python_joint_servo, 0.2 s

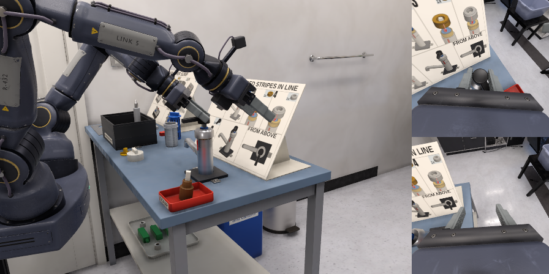R joints 9 15 3 91 -4 24 158, 616 -298 228, 75 13 -64, 17 -99 0, 72. L joints -13 39 39 98 91 -51 78, 541 -77 184, 72 -20 -66, -27 -96 0, 34. Torso joints 462. Base. Camera 320 -995 377, 23 94 -26, 97 -24 -4
right.servo_j([0.153, 0.264, 0.047, 1.587, -0.068, 0.427, 2.751])
right.gripper.move(0.072)
left.servo_j([-0.234, 0.683, 0.687, 1.702, 1.588, -0.886, 1.361])
left.gripper.move(0.034)
torso.move(0.462)
base.move(0.000, 0.000, 0.000)

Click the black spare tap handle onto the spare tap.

right.servo_j([0.153, 0.265, 0.047, 1.584, -0.068, 0.429, 2.751])
left.servo_j([-0.227, 0.697, 0.684, 1.715, 1.559, -0.877, 1.389])
left.gripper.move(0.000)
